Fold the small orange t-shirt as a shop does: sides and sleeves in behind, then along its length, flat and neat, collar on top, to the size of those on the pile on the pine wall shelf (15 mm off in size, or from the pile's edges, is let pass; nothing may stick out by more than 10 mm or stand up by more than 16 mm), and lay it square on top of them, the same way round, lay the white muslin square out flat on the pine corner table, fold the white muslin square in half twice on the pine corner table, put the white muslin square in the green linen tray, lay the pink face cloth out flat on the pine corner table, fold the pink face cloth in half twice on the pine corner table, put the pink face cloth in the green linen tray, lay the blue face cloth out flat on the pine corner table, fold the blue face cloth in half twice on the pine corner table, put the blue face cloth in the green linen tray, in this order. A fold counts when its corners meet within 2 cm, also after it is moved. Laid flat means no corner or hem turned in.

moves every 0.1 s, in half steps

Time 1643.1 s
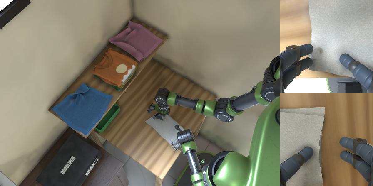C564 R501920418457589513431458559040t500471646i512528647m488528647e592846393 L536921372467595497574527562040t500529646i512472647m488472646e561851280

R488498466500470506500 L531504504499472498500
R491500467499472504500 L531504504501474497500t500504500
R494500470499474504500 L527504504501476497500
R497500472499480504500 L523504500501480497500
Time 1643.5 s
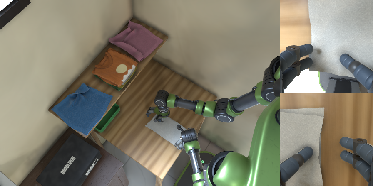C564 R499920413453588506424457548040t500471645i512528647m488528647e592846392 L540921373470595493565526572040t500529645i512472647m488472646e560851280

R500500477499486503500 L518502496
R504500482 L514502491t500504501
R508500487 L511502490t500504501
R509500489 L511502488498498501500
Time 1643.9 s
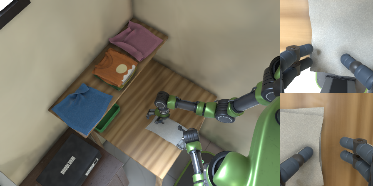C564 R499920410453588503422456545040t500471645i512528647m488528647e593847391 L542921372470595492562525574041t500531645i512472647m488472646e559851279

Rt500498500
Lt500502501
R503500497
Lt500501501
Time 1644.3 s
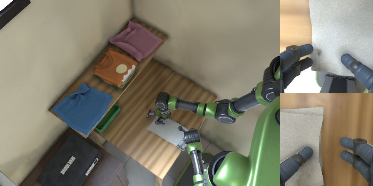C564 R500920409453588503422456545040t500471645i512528647m488528647e594847391 L543921371471595492561525575041t500531646i512472647m488472646e559851278

Rt500498501
Lt500501500
R502498499 L501502497t500501500
R502488499 L501494497t500501500
R502478499 L499482498t500500501
R502470499 L500472500t500499500
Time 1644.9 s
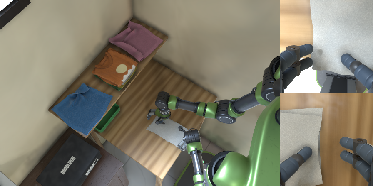C564 R500918409453588503422457545042t500469646i512528647m488528647e594847391 L543920371470595491561526575042t500531646i512472647m488472646e559851278

R506466498t500501500 L499466498501502502500
R527472497501500504500 L501472491502510506500
R554480497500498506500 L502480482503518509500
R575488496501498508500 L502486474504526511500
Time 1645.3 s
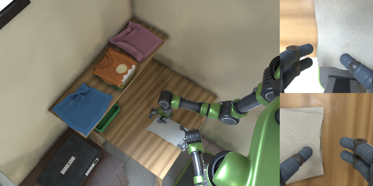C564 R504914409451587503422455544041t500470646i512528647m488528647e598849390 L543916369467594494565527571040t500530646i512472647m488472646e559850276

R587490496499498509500 L502490470505528513500
R589492495499498509500 L502490470505530513500
R591492494499498509500 L502490468505530513500
R589494495501498510500 L500490468505530513500
